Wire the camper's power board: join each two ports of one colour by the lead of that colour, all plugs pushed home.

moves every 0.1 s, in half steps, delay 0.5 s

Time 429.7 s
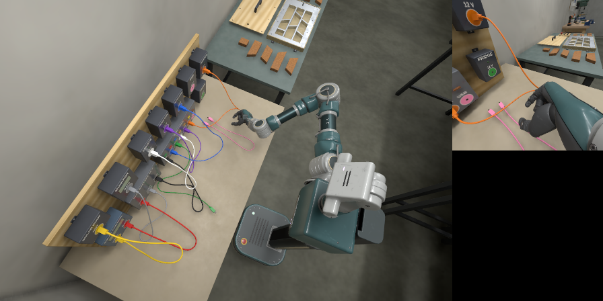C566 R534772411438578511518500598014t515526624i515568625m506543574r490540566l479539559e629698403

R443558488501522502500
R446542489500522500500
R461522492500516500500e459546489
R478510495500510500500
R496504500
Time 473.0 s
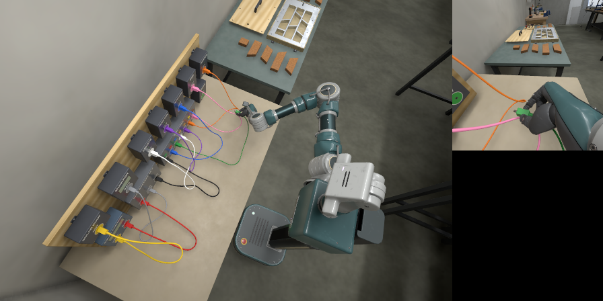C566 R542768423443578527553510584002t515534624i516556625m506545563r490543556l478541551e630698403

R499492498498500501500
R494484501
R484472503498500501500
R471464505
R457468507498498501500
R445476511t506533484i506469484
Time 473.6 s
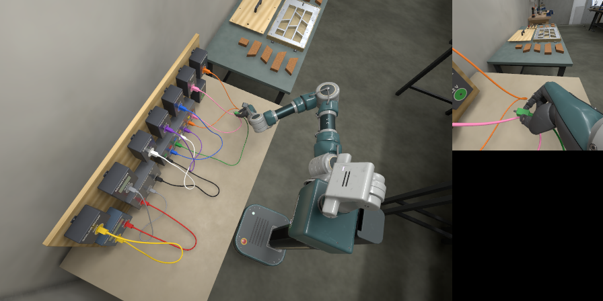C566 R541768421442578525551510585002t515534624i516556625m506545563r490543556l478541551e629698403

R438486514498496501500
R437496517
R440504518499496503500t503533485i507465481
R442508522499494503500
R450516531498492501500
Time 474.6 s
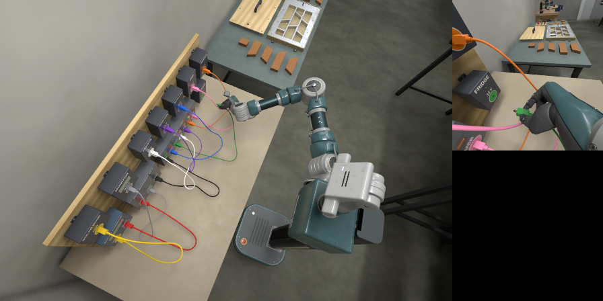C566 R516762429440577519546514587001t516534624i516556626m506545563r490543556l478541551e611693404

R472518529
R475512521
R482506513
R491504504498500501500
R498500501
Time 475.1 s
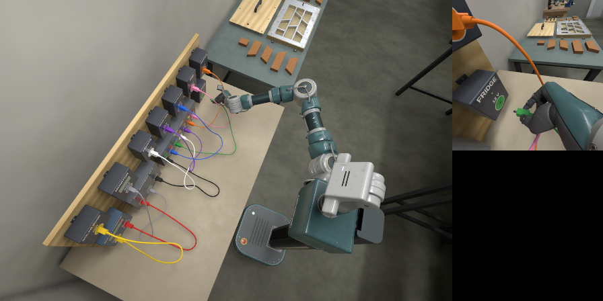C566 R507769442438577515541516590001t515534624i516556626m506545563r490543556l478541551e603696404

hold
hold
hold
hold
hold
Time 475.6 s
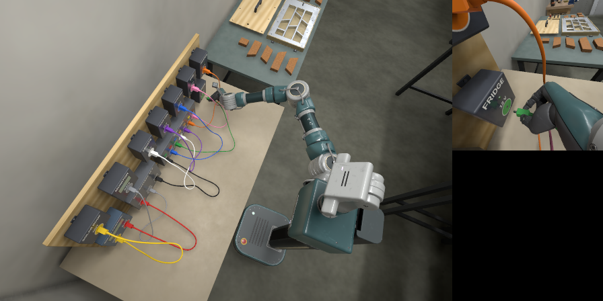C566 R502773447437577513540517590001t515534624i516556626m506545563r490543556l478541551e596697403

R503496496
hold
hold
hold
R494494501499510498500
R487490502499520498500
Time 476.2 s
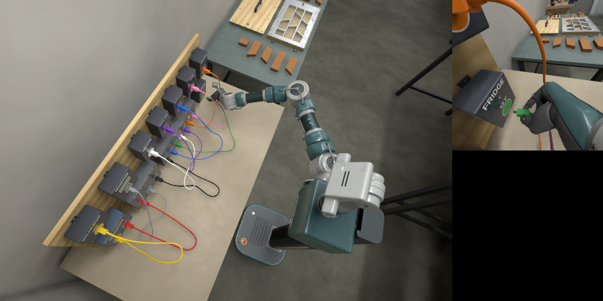C566 R502773447437577513540518590001t514534624i516556626m506545563r490543556l478541551e596697403

R485490501499516498500
R489494501499510498500
R495496503
R494496501
R492496502
R491498500
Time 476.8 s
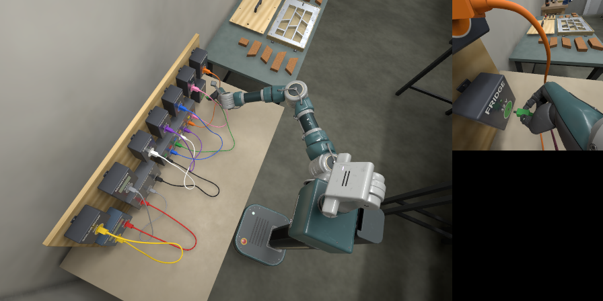C566 R501771448439577517547518587001t514534624i516556626m506545563r490543556l478541551e593697402

hold
hold
R498498496
hold
hold
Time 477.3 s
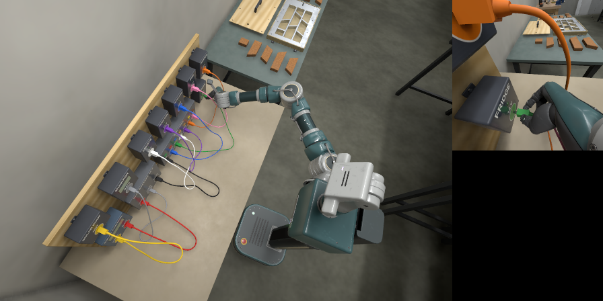C566 R498771449441578519551518584001t514534624i516556626m506545563r490543556l478541551e589697401

hold
R499498494500510500500t510540478i509458473
R497498490500520500500t511542477i509457472
R493500490501520502500i509457471
R489500492501514502500i510456470
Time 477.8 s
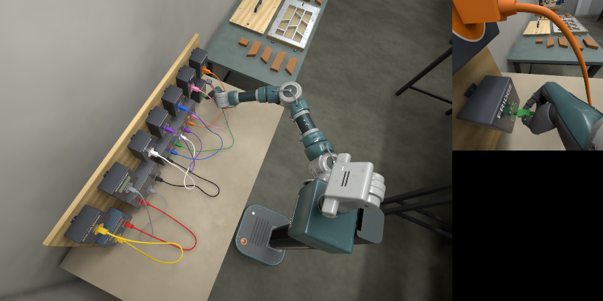C566 R497771449441578519551518584001t511535623i517556626m506545563r490543556l478541551e588698401

R487498495
R485498496500502500500
Rt519538479
hold
Rt521536481i508463474
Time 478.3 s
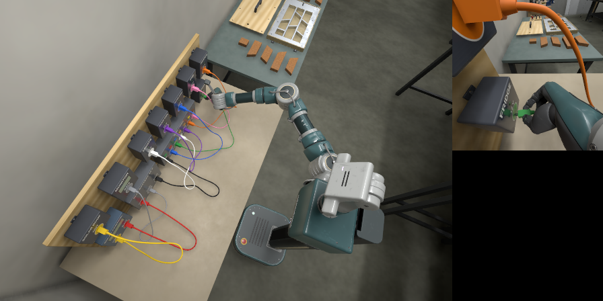C566 R496771448443578526559518579000t509537623i516557626m506545563r490543556l478541551e584698399

R503496496t510516490i501496499
Ri500498501
Rt505481511i494527517m500497512r500497510l501498509
hold
hold
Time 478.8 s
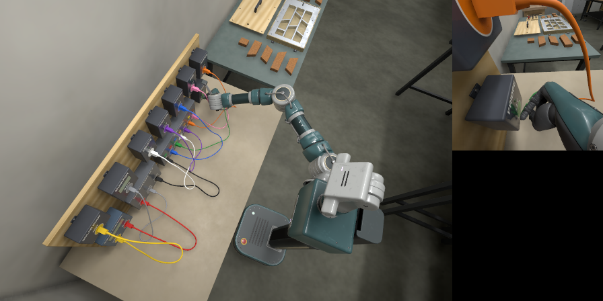C566 R493771448443578527562518577000t510558614i522524608m506546562r490543556l478541551e580699398

Rl500500502
hold
Rt505491504i498512505
Rt506493504
Rt506493503i499509504l500500499
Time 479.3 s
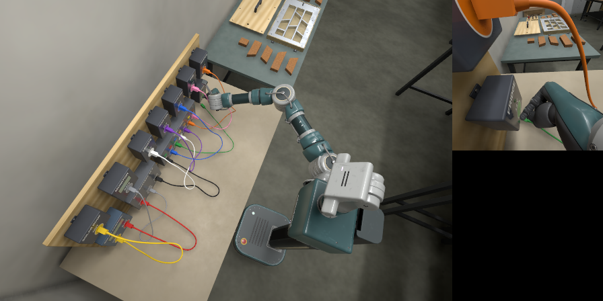C566 R494771448443578527562518577000t509550620i519537620m506544571r490540563l479539558e580699398

Rt506491503i500511504
hold
Ri500509503
Rt505495502i500508503
hold
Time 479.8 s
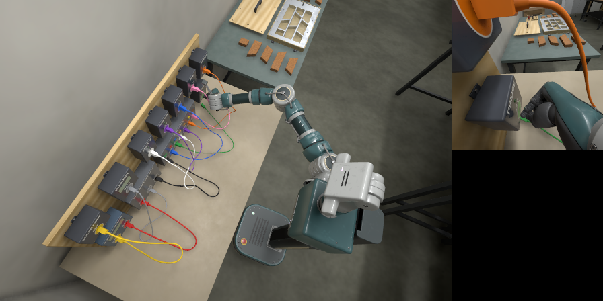C566 R494771448443578527562518577000t508549621i519539621m506544574r490540566l479539560e581699398

Rm500500499r500500499
Rt504495502i501507503
hold
hold
hold
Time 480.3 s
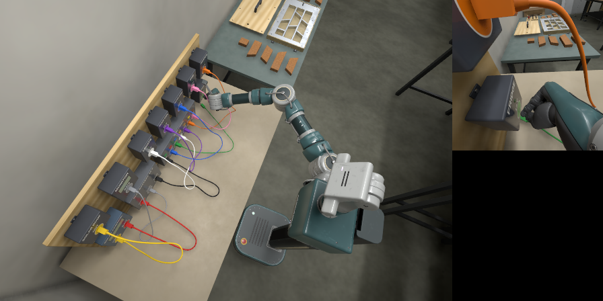C566 R494771448443578527562518577000t508546622i519541622m506544574r490540566l478539559e581699398

Rt503496501i501506502
hold
Rt503498500i502504501m500500499l501500499
Rm500500498r500500498l501500498
R505500497t502496501i501504502
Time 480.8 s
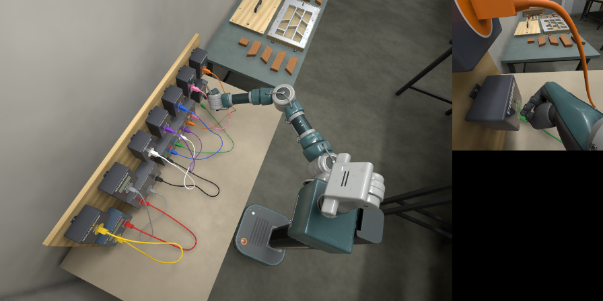C566 R494771448443578527562518577000t509546622i520543623m506544573r490540565l478539559e581699398

R511502495503500501500t502489502i500511504m500500501r499500500l500500501
R522508494504502503500t501483502i499518503m500500502r500500502
R530518492505502502500t501485501i499517501m500500503r500500502
R529532491506502504500t501491501i498512500r500500502l500500501
R519544489507502505500l500500501
